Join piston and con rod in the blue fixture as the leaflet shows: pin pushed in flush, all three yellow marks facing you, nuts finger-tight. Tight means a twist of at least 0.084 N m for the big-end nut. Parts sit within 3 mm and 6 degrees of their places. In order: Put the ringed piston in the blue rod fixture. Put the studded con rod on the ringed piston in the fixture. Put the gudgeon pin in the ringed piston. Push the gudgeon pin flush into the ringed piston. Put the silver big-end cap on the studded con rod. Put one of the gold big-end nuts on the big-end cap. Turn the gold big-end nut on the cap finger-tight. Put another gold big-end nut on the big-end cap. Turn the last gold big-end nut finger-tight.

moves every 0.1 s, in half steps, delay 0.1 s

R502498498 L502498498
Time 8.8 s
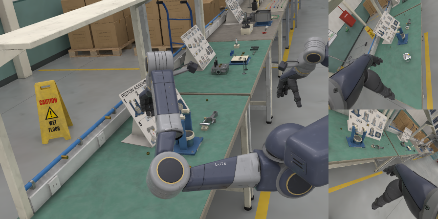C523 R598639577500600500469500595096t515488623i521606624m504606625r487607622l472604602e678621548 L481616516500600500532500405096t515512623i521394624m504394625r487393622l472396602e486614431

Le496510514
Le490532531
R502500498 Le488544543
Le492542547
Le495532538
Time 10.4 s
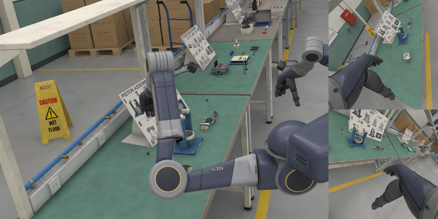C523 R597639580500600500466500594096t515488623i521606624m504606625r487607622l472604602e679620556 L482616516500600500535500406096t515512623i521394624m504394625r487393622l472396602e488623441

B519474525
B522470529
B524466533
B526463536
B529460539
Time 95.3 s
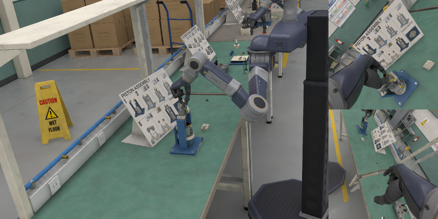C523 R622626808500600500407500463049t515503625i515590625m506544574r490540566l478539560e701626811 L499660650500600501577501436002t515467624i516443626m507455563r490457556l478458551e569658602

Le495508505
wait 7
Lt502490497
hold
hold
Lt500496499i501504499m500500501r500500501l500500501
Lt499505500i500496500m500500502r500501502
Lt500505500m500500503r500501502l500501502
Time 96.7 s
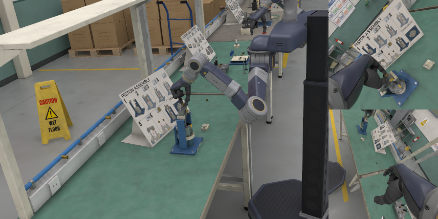C523 R622626808500600500407500463049t515503625i515590625m506544574r490540566l478539560e701626811 L500660650500600501577501436003t515467624i516443626m507455563r490457556l478458551e569659603

Lr500501502l501501502
L502500498t501502500i499498500m500500502r500500502
Lm500501502l501500502
Lt501499500i500501500r500500501
Lt501495499i501505499m500500502r500500501
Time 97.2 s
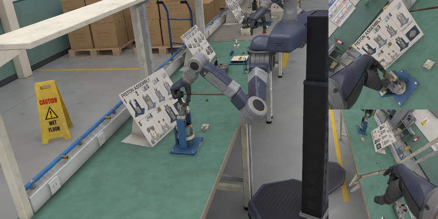C523 R622626808500600500407500463049t515503625i515590625m506544574r490540566l478539560e701626811 L500660650500600501577501436008t516471624i516439626m507456567r490458560l479459554e569659603

Lt501489498i502510498
Lt501487498i502512498r500500501
Lt498489498i502511497l500500501
Li501511497
Lt498490497i502511496
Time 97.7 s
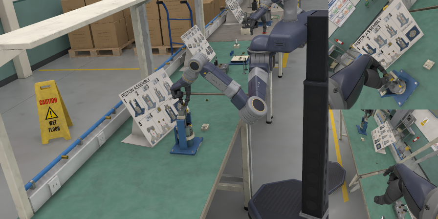C523 R622626808500600500407500463049t515503625i515590625m506544574r490540566l478539560e701626811 L500660650500600501577501436002t515466625i517443626m507456568r490458561l478459555e569659603

Lt498489497m500500501
Lt497488497i503511496
Lt498487497i503511496r500500501
Li503512497
Lt500487498
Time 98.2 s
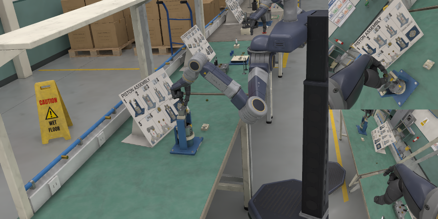C523 R622626808500600500407500463049t515503625i515590625m506544574r490540566l478539560e701626811 L500660650500600501577501436000t510465625i522445626m507456569r490458561l478459556e569659603

hold
Lt497498500i502501500
Lt495500499i504499499
Lt496501499i504498499
Lt500503500i501495500
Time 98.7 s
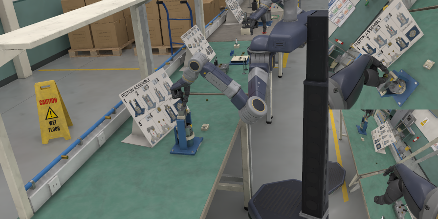C523 R622626808500600500407500463049t515503625i515590625m506544574r490540566l478539560e701626811 L499660650500600501577501436000t504464624i527446625m507456569r490458562l478459556e569659603

Lt506506500i495493500
Lt511506500i490494500
Lt511504500i490496500
Lt507499500i494502500
Lt503493499i499508499
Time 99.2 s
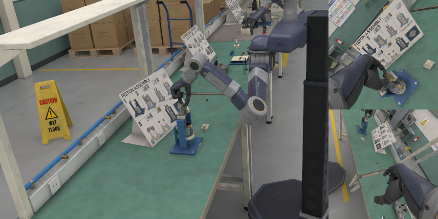C523 R622626808500600500407500463049t515503625i515590625m506544574r490540566l478539560e701626811 L500660650500600501577501436006t516469624i516440626m507456569r490458562l478459556e569659603

Lt501488498i501513498
Lt498489498i502512497
hold
L502500498t497490497i502511496
Lt498489497i502511496
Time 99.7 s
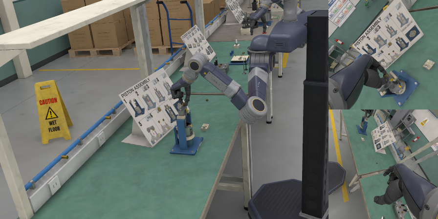C523 R622626808500600500407500463049t515503625i515590625m506544574r490540566l478539560e701626811 L500660650500600501577501436002t514467625i516444626m507456569r490458562l478459556e569659603

Lt498488497i503511496
Li504511496
Lt499487497i503512496
hold
Lt502487498i500512497
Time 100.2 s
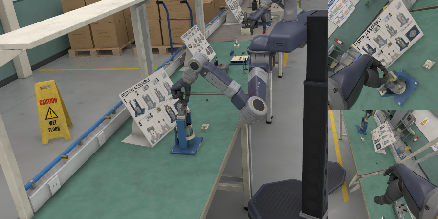C523 R622626808500600500407500463049t515503625i515590625m506544574r490540566l478539560e701626811 L500660650500600501577501436000t508464624i522446626m507456569r490458562l478459556e569659603

Lt497497500i502502500
Lt496499500i504500500
Lt495501499i504498499
Lt498502500i502497500
Lt503505500i497494500
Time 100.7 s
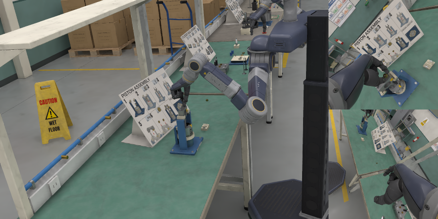C523 R622626808500600500407500463049t515503625i515590625m506544574r490540566l478539560e701626811 L499660650500600501577501436000t503465625i527444626m507456569r490458562l478459556e569659603

Lt509506500i492494500
Lt512505500i489495500
Lt509502500i493499500
Lt505495499i497505499
Lt502489498i501511498
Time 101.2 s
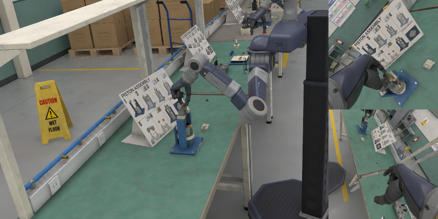C523 R622626808500600500407500463049t515503625i515590625m506544574r490540566l478539560e701626811 L500660650500600501577501436004t516468624i516441626m507456569r490458562l478459556e569659603

Lt501487497i502513497
Lt498490497
Lt498490497
Lt498489497i502511496
Lt498489497i503511496
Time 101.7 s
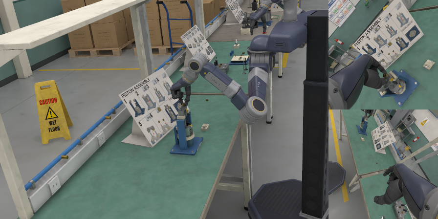C523 R622626808500600500407500463049t515503625i515590625m506544574r490540566l478539560e701626811 L500660650500600501577501436002t514466624i517443626m507456569r490458562l478459556e569659603

Lt498488497i503512496
Lt499487498i503512497
hold
Lt501487498
Li499511496
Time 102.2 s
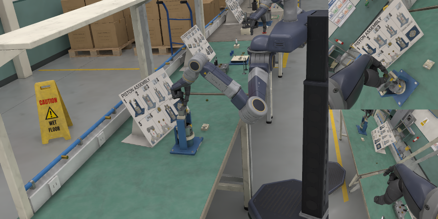C523 R622626808500600500407500463049t515503625i515590625m506544574r490540566l478539560e701626811 L500660650500600501577501436000t508464625i522446626m507456569r490458562l478459556e569659603

Lt497498499i503501499
Lt495501499i505499499
Li504498500
Lt501504500i500495500
Lt507506500i494494500
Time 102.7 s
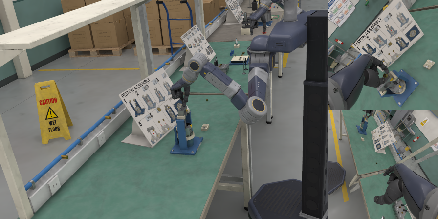C523 R622626808500600500407500463049t515503625i515590625m506544574r490540566l478539560e701626811 L499660650500600501577501436001t504466624i526443626m507456569r490458562l478459556e569659603

Lt512506500i490494500
Lt510503500i491498500
Lt506498500i495503500
Lt502492499i499509499
Lt501488498i501512498
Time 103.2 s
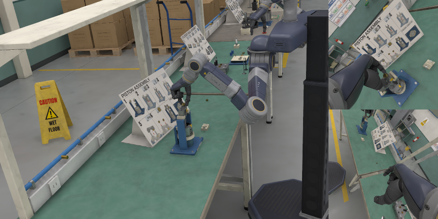C523 R622626808500600500407500463049t515503625i515590625m506544574r490540566l478539560e701626811 L500660650500600501577501436004t516468624i516442626m507456569r490458562l478459556e569659603

Lt498489498i502512497
hold
Lt498489497
Li503511496
Lt499488497
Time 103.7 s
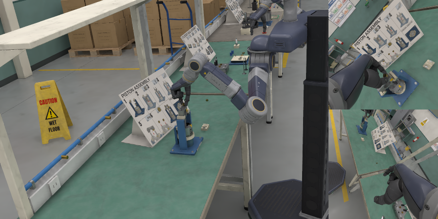C523 R622626808500600500407500463049t515503625i515590625m506544574r490540566l478539560e701626811 L500660650500600501577501436002t513466625i517443626m507456569r490458562l478459556e569659603

Lt499488497i503512496
Lt500487497i503512496
Lt500487497
hold
Lt497498500i501502500
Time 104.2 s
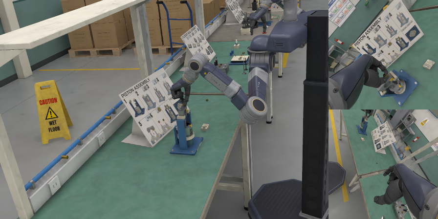C523 R622626808500600500407500463049t515503625i515590625m506544574r490540566l478539560e701626811 L500660649500600501577501436000t507463624i523446626m507456569r490458562l478459556e569659603

Lt496500500i504499500
Lt495501500i504498500
Lt499503500i501496500
L502500498t505506500i496494500
Lt510506500i491494500
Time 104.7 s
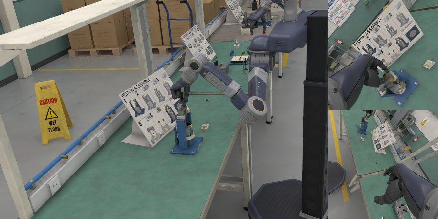C523 R622626808500600500407500463049t515503625i515590625m506544574r490540566l478539560e701626811 L499660650500600501577501436004t507468625i524441626m507456569r490458562l478459556e569659603

Lt511505500i490496500
Lt508500500i494501500
Lt504494499i498507499
Lt502488498i501512498
Lt501488497i502512497
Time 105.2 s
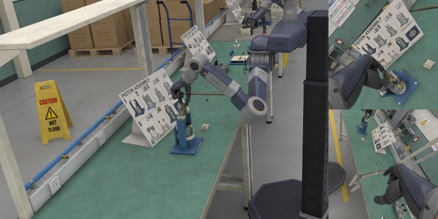C523 R622626808500600500407500463049t515503625i515590625m506544574r490540566l478539560e701626811 L499660650500600501577501436003t516467624i516442626m507456569r490458562l478459556e569659603

Lt498489497
Li502511496
Lt498489497
Lt498489497i502511496
Lt499488497i503511496
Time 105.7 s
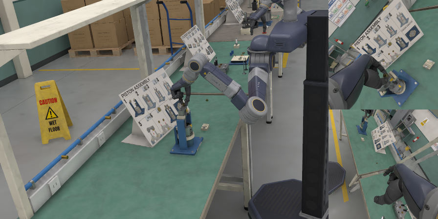C523 R622626808500600500407500463049t515503625i515590625m506544574r490540566l478539560e701626811 L500660650500600501577501436002t513466624i517444626m507456569r490458562l478459556e569659603

Lt499487497i503512496
Lt500487498i502512497
Lt501487498
Li500512496
Lt496499499i503501499
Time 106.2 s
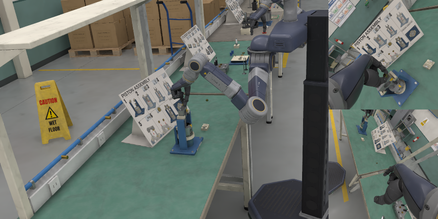C523 R622626808500600500407500463049t515503625i515590625m506544574r490540566l478539560e701626811 L500660649500600501577501436000t508463625i523446626m507456569r490458562l478459556e569659603

Lt495501499i505498499
Lt497503500i503497500
Lt502505500i499495500
Lt508506500i493494500
Lt511505500i489495500
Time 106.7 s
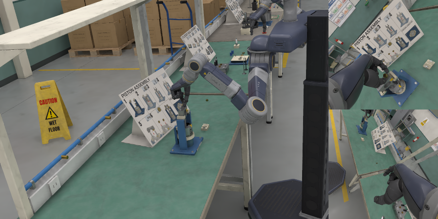C523 R622626808500600500407500463049t515503625i515590625m506544574r490540566l478539560e701626811 L499660650500600501577501436004t507468624i524442626m507456569r490458562l478459556e569659603

Lt509502500i491498500
Lt505497499i496504499
Lt502490498i500510498
Lt501487498i501512498
Lt499489498i502511497
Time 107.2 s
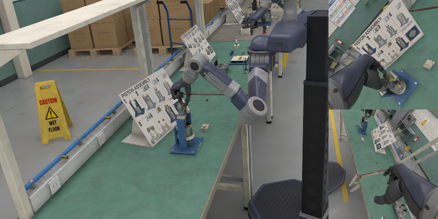C523 R622626808500600500407500463049t515503625i515590625m506544574r490540566l478539560e701626811 L500660649500600501577501436002t516467624i516443626m507456569r490458562l478459556e569659603

Lt498490498i502511497
Lt498490497
Lt498489497i503511496
Lt498488497i503512496
Lt499487497i504512496
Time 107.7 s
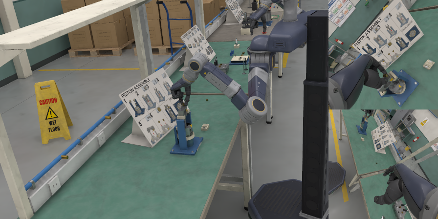C523 R622626808500600500407500463049t515503625i515590625m506544574r490540566l478539560e701626811 L500660650500600501577501436001t512466625i519444626m507456569r490458562l478459556e569659603

hold
Lt501487498i501512497
hold
Lt497498500i502501500
Lt495500499i504499499
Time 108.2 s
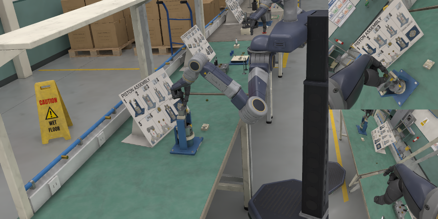C523 R622626808500600500407500463049t515503625i515590625m506544574r490540566l478539560e701626811 L500660649500600501577501436000t506464625i524446626m507456569r490458562l478459556e569659603

Lt496501499i505498499
Lt500504500i501496500
Lt506506500i495494500
Lt511506500i490494500
Lt511504500i490496500
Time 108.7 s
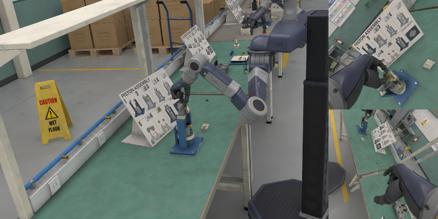C523 R622626808500600500407500463049t515503625i515590625m506544574r490540566l478539560e701626811 L500660649500600501577501436007t512470624i520440626m507456569r490458562l478459556e569659603

Lt507499500i494501500
Lt503492499i499508499
Lt501488498i501513498
Lt498489498i502512497
hold
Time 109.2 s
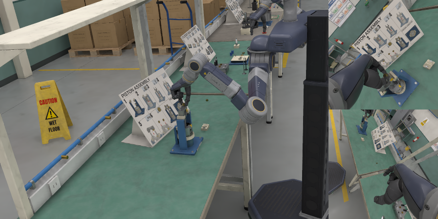C523 R622626808500600500407500463049t515503625i515590625m506544574r490540566l478539560e701626811 L500660650500600501577501436002t515467625i516443626m507456569r490458562l478459556e569659603

Lt498490497
Lt498489497i502511496
Lt499488497i503511496
Lt499488497
Lt499487497i503512496
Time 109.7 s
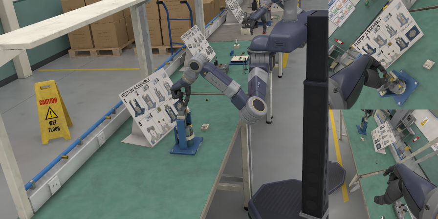C523 R622626808500600500407500463049t515503625i515590625m506544574r490540566l478539560e701626811 L500660650500600501577501436001t511466625i520444626m507456569r490458562l478459556e569659603

hold
Lt501487498
Lt497497500i502502500
Lt496499500i504500500
Lt495501500i505499500
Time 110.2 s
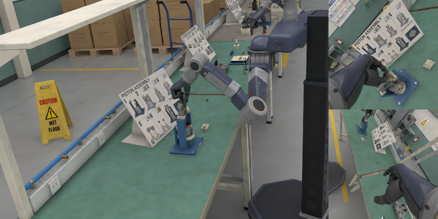C523 R622626808500600500407500463049t515503625i515590625m506544574r490540566l478539560e701626811 L500660649500600501577501436000t506464625i525446626m507456569r490458562l478459556e569659603

Lt498503500i502498500
L502500500t503505500i497495500
Lt509506500i491494500
Lt512505500i490495500
Lt509501499i493499499
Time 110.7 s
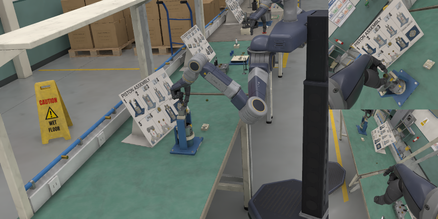C523 R622626808500600500407500463049t515503625i515590625m506544574r490540566l478539560e701626811 L499660650500600501577501436007t512470625i519439626m507456569r490458562l478459556e569659603

Lt505495499i498505499
Lt501489498i500511498
Lt500488498i501513498
Lt498489497i502512497
hold
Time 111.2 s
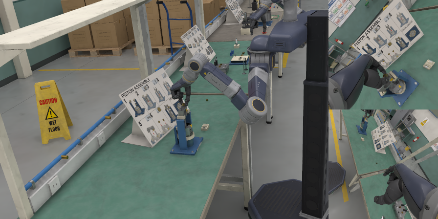C523 R622626808500600500407500463049t515503625i515590625m506544574r490540566l478539560e701626811 L500660650500600501577501436002t515467625i516443626m507456569r490458562l478459556e569659603

Lt498489497
Lt498488497i503511496
Li503511496
Lt499487497i503511496
Lt500487497i502511496
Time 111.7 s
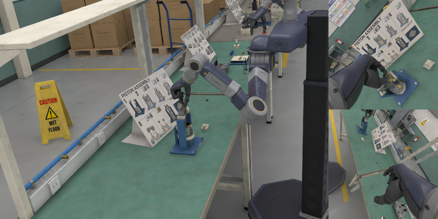C523 R622626808500600500407500463049t515503625i515590625m506544574r490540566l478539560e701626811 L500660650500600501577501436000t509465625i521445626m507456569r490458562l478459556e569659603

Lt501487498i501511497
Li499511497
Lt497499500i502500500
Lt495501500i504498500
Lt496501499i504497499
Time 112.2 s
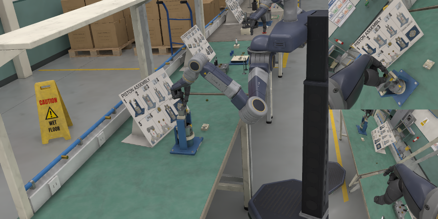C523 R622626808500600500407500463049t515503625i515590625m506544574r490540566l478539560e701626811 L500660650500600501577501436000t505464625i525446626m507456569r490458562l478459556e569659603

Lt501504500i500495500
Lt507506500i494494500
Lt512506500i490495500
Lt510503500i491498500
Lt506498499i495503499
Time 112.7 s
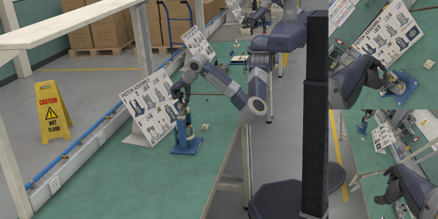C523 R622626808500600500407500463049t515503625i515590625m506544574r490540566l478539560e701626811 L500660650500600501577501436008t514470625i517439626m507456569r490458562l478459556e569659603

Lt502491498i499509498
Lt501487498i501512498
Lt499489498i502512498
Lt498489498i502511497
Lt498489497
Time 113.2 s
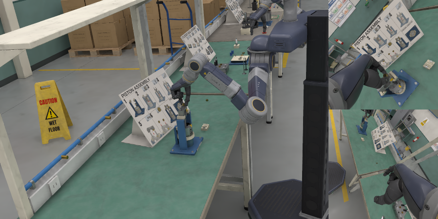C523 R622626808500600500407500463049t515503625i515590625m506544574r490540566l478539560e701626811 L500660650500600501577501436002t514467625i516443626m507456569r490458562l478459556e569659603

Li503511496
Lt499488497i503511496
Lt499487497i503511496
Li503511496
Lt501487497
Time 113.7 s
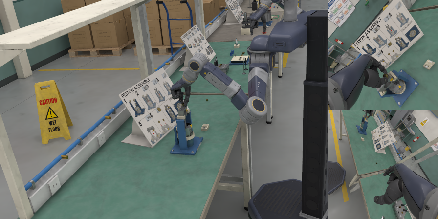C523 R622626808500600500407500463049t515503625i515590625m506544574r490540566l478539560e701626811 L500660650500600501577501436000t509465625i521445626m507456569r490458562l478459556e569659603

Lt502487498i500511497
Lt498498500i502501500
Lt496500500i504499500
Lt495501500i504498500
Lt498503500i501496500
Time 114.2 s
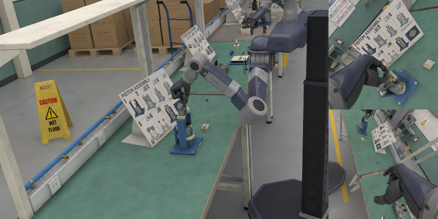C523 R622626808500600500407500463049t515503625i515590625m506544574r490540566l478539560e701626811 L499660650500600501577501436000t504464625i527446626m507456569r490458562l478459556e569659603

Lt505505500i496494500
Lt510506500i491494500
Lt512505499i490496500
Lt508500499i494501499
Lt504494499i498507499
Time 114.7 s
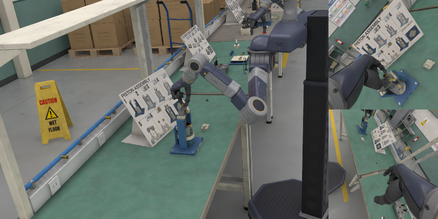C523 R622626808500600500407500463049t515503625i515590625m506544574r490540566l478539560e701626811 L500660650500600501577501436008t515470624i516439626m507456569r490458562l478459556e569659603

Lt501488498i501512498
Lt500488498i501512498
L502500498t498490498i502511497
Lt497490497i502511496
Lt498489497i503512496
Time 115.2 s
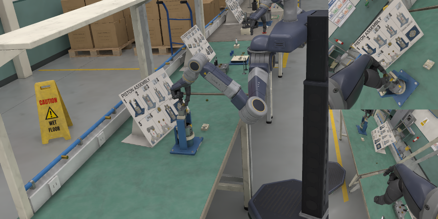C523 R622626808500600500407500463049t515503625i515590625m506544574r490540566l478539560e701626811 L500660650500600501577501436002t514467625i517443626m507456569r490458562l478459556e569659603

Lt498488497
Li503511496
Lt499487497i502512496
Li502512496
Lt501487498
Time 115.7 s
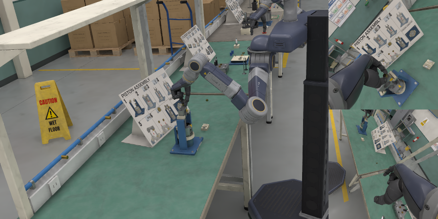C523 R622626808500600500407500463049t515503625i515590625m506544574r490540566l478539560e701626811 L500660650500600501577501436000t509465625i522445626m507456569r490458562l478459556e569659603

hold
Lt496499500i503500500
Lt495501499i505498500
Lt497502499i504497500
Lt502505500i499495500
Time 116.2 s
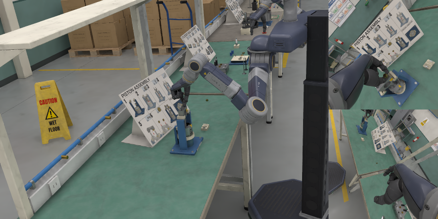C523 R622626808500600500407500463049t515503625i515590625m506544574r490540566l478539560e701626811 L499661650500600501577501436000t503464624i527445626m507456569r490458562l478459556e569659603

Lt508506500i492494500
Lt511505500i489495500
Lt510502500i492498500
Lt505497499i496504499
Lt502491498i500510498
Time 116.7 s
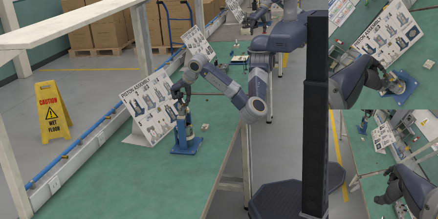C523 R622626808500600500407500463049t515503625i515590625m506544574r490540566l478539560e701626811 L500660650500600501577501436006t516469624i516440625m507456569r490458562l478459556e569659603

Lt501487498i502513498
Lt498489498i502512497
hold
Lt498489497i502511496
Li503511496
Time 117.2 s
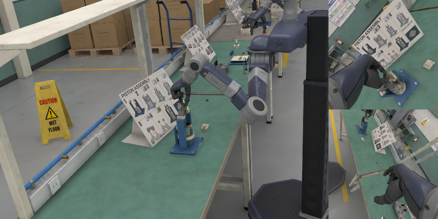C523 R622626808500600500407500463049t515503625i515590625m506544574r490540566l478539560e701626811 L500660650500600501577501436002t513467625i516444626m507456569r490458562l478459556e569659603

Lt499488497i503511496
Lt499487497i503511496
Li502511497
Lt501487498i502512497
hold
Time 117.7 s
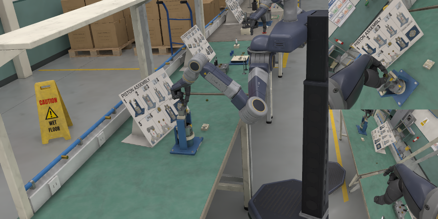C523 R622626808500600500407500463049t515503625i515590625m506544574r490540566l478539560e701626811 L500660649500600501577501436000t508464625i524447626m507456569r490458562l478459556e569659603

Lt497498500i502501499
Lt495501500i503498500
Li503497500
Lt500504500i500495500
Lt506506500i495494500
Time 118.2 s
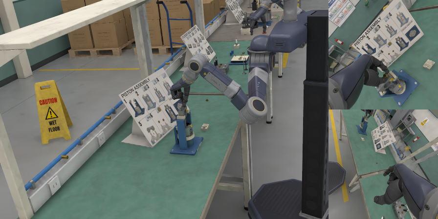C523 R622626808500600500407500463049t515503625i515590625m506544574r490540566l478539560e701626811 L499661650500600501577501436001t504466625i526443626m507456569r490458562l478459556e569659603

Lt511506500i490494500
Lt511504500i490496500
Lt507499499i494502499
Lt503492498i499508498
Lt501488498i501512498
